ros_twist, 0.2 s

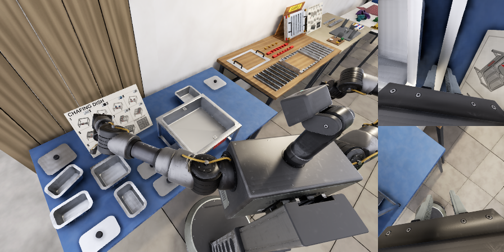R 434 -441 303, 31 -6 -95, -17 -98 0, 42. L 442 678 14, -7 -6 -100, 84 54 -9, 22. Base. Camera -144 383 987, 60 -16 -78, -17 -98 7

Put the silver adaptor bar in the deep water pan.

right_twist: {linear: {x: 0.000, y: 0.000, z: 0.000}, angular: {x: 0.00, y: 0.00, z: 0.00}}
right_gripper: {position: 0.042}
left_twist: {linear: {x: 0.000, y: 0.000, z: 0.000}, angular: {x: 0.00, y: 0.00, z: 0.00}}
left_gripper: {position: 0.009}
cmd_vel: {linear: {x: 0.000, y: 0.000}, angular: {z: 0.00}}
